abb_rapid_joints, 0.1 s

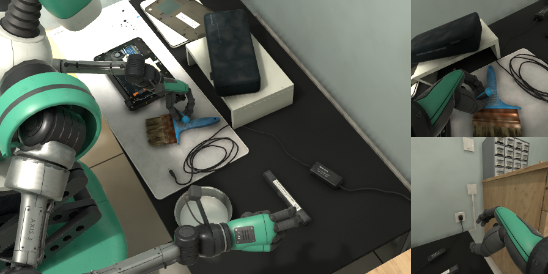R joints -28 41 32 123 124 13 -29, 515 -442 258, 77 27 -58, 59 -66 47, 50, tips 15 15 124, 24 79 125, 6 79 125, -10 41 66, -22 39 59. L joints 24 21 -29 104 4 -55 45, 524 91 32, -6 -26 -96, -99 -8 8, 18, tips 16 -30 125, 24 -63 125, 6 -62 126, -10 -40 66, -21 -39 60. Torso joints 7. Camera 126 -988 1412, 24 56 -79, 88 -47 -6
T_ROB_R: MoveAbsJ [-28.1,41.3,31.6,123.3,124.2,12.5,-29.3], vmax, fine, tool0;
T_ROB_R: g_MoveTo 49.7;
T_ROB_R: Set_thumb [15.0,14.6,124.5];
T_ROB_R: Set_index [23.9,79.1,125.5];
T_ROB_R: Set_middle [6.3,79.4,125.3];
T_ROB_R: Set_ring [-9.9,40.6,65.8];
T_ROB_R: Set_little [-21.5,39.1,59.3];
T_ROB_L: MoveAbsJ [24.5,21.1,-28.9,104.3,4.3,-54.8,45.3], vmax, fine, tool0;
T_ROB_L: g_MoveTo 17.7;
T_ROB_L: Set_thumb [15.5,-29.7,125.1];
T_ROB_L: Set_index [23.7,-63.1,125.4];
T_ROB_L: Set_middle [5.9,-61.8,125.9];
T_ROB_L: Set_ring [-9.8,-40.3,65.8];
T_ROB_L: Set_little [-21.4,-39.4,59.5];
Set_torso [6.6];

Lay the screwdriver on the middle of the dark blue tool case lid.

T_ROB_R: Set_thumb [15.0,14.7,124.5];
T_ROB_R: Set_index [23.8,78.9,125.4];
T_ROB_R: Set_middle [6.2,78.9,125.2];
T_ROB_R: Set_ring [-9.9,40.6,65.5];
T_ROB_R: Set_little [-21.3,39.2,59.3];
T_ROB_L: MoveAbsJ [24.5,21.0,-28.9,104.1,4.2,-54.7,45.3], vmax, fine, tool0;
T_ROB_L: g_MoveTo 2.7;
T_ROB_L: Set_thumb [15.5,-36.2,123.1];
T_ROB_L: Set_index [23.6,-60.7,125.2];
T_ROB_L: Set_middle [5.8,-58.8,124.8];
T_ROB_L: Set_ring [-9.8,-40.3,65.9];
T_ROB_L: Set_little [-21.2,-39.4,59.6];
